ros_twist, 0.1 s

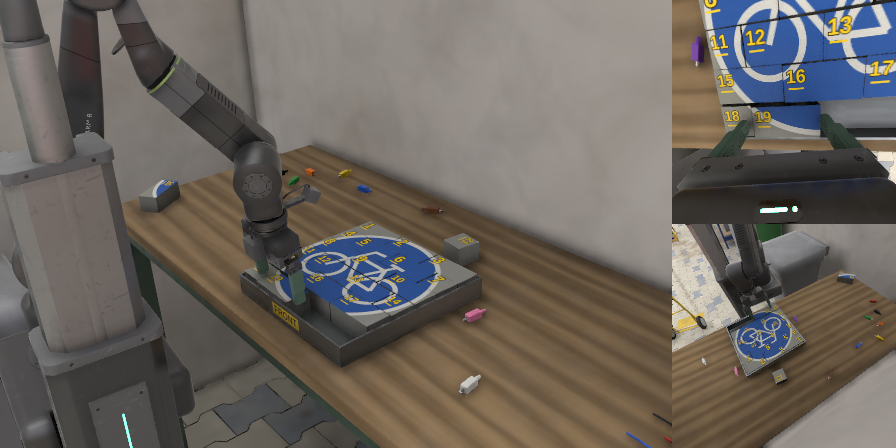R -54 -333 906, 14 -14 -98, -99 -10 -12, 103. Camera -1096 134 1555, 79 -44 -43, -52 -85 -7

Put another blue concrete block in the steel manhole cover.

twist: {linear: {x: 0.010, y: -0.003, z: 0.081}, angular: {x: 0.00, y: 0.03, z: 0.00}}
gripper: {position: 0.110}
